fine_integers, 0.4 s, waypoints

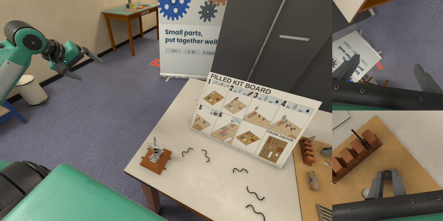R 739 -483 801, 26 42 -87, 85 -53 0, 18. L 490 549 1096, 65 -6 -76, -54 67 -51, 110. Base. Camera 129 35 1385, 65 30 -70, 42 -91 0
73911,-48335,80076,-24697,-13659,-6495,1760,49005,54916,109552,-9773,22821,-4392,11000,0,0,0

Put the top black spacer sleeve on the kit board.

73859,-48421,79826,-24721,-13667,-6470,5,48998,54898,109565,-9775,22818,-4403,11000,9,19,4
